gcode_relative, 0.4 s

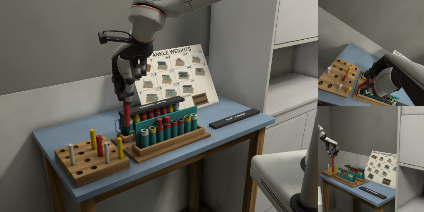R 323 540 1035, 1 1 -100, 97 25 2, 7, tips 22 52 176, 34 82 178, 9 80 178, -14 60 80, -31 59 72. Base. Camera -548 593 1357, 91 -16 -38, -18 -98 -1

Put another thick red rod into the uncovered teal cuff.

G91 G1 X41.6 Y-79.4 Z-0.3 A0.1 B-0.1 C0.1 S0.0
